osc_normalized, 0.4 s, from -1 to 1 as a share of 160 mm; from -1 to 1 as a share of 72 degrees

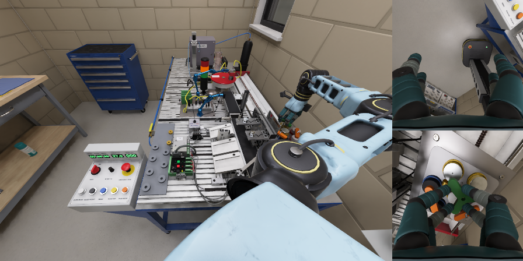R 129 -745 126, 0 0 -100, -28 -96 0, 15, tips 18 -18 130, 19 14 130, -19 16 131, -19 -14 130. L 379 300 304, 0 0 -100, 0 -100 0, 112, tips 19 66 131, 19 -66 131, -19 -66 131, -19 66 131. Base. Head -46 46. Camera 108 -59 575, 49 -50 -72, -72 -70 0

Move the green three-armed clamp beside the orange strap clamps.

[-0.217, 0.027, 0.003, -0.003, -0.001, -0.198, 1.00, 0.000, 0.000, 0.000, 0.000, 0.000, 0.000, 0.000, 0.000, 0.000, 0.000, 0.000, 0.000, 0.000, 0.000, 0.000, 0.000, 0.000, 0.000, -1.00, 0.000, 0.000, 0.000, 0.000, 0.000, 0.000, 0.000, 0.000, 0.000, 0.000, 0.000, 0.000, 0.000, 0.000, 0.000, 0.000, 0.000]
